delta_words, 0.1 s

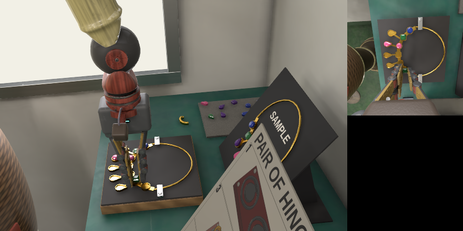R -112 511 555, 0 100 0, 100 0 7, 14. Camera 567, -3 55 83, 100 6 0

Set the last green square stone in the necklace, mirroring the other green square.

R down 3 tipaway 0 close 3
